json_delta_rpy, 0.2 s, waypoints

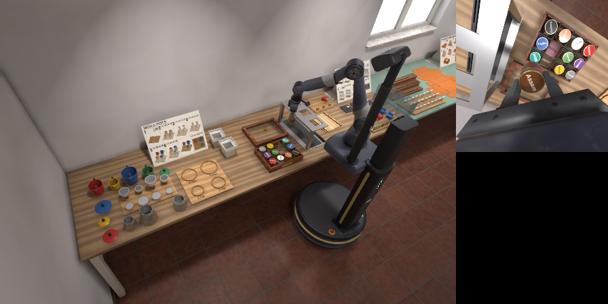R 392 293 299, 0 0 -100, -67 74 0, 49. Base. Camera -749 1422 1510, 61 -34 -72, -47 -88 1

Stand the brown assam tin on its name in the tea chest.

{"arm": {"position": {"x": 1.1, "y": 49.6, "z": -28.8}, "rotation": {"roll": 0.1, "pitch": -0.2, "yaw": -1.8}, "grip": 0.35}, "base": {"forward": -0.1, "left": -0.9, "turn_left": 0.0}}
